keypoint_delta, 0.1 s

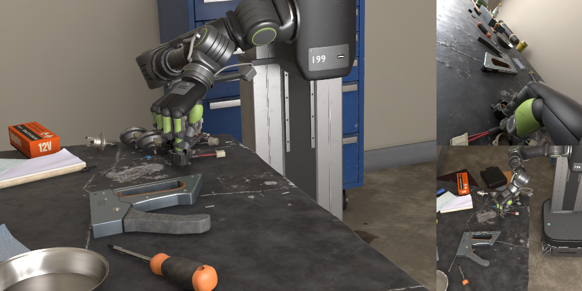R -92 399 1291, -10 99 -13, -59 -16 -79, 4, tips 14 33 113, 20 57 111, 6 50 63, -12 46 57, -25 44 53. Camera 429, -2 30 96, 100 5 0

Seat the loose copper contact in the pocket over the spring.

R500501500503500504497498497t500500500i499500500m500500500r500500500l500500500
